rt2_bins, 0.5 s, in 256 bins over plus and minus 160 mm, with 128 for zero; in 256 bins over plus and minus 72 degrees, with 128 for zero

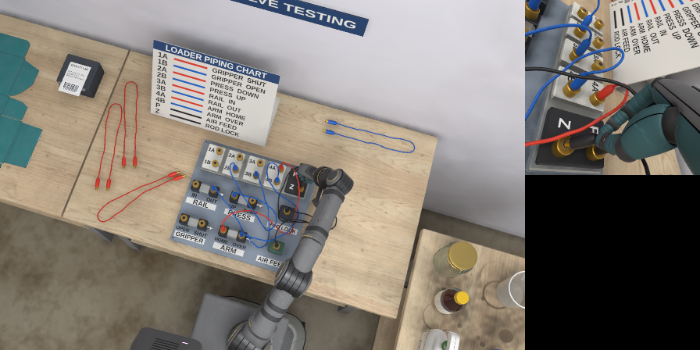R 600 -19 101, -3 2 -100, 50 87 0, 0, tips 13 35 103, 14 45 105, 5 37 54. Base. Camera 30 -19 1957, 28 7 -96, 29 -96 2

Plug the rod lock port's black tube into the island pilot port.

0 118 129 124 123 120 128 255 128 126 129 128 130 129 128 128 128 128 128 128
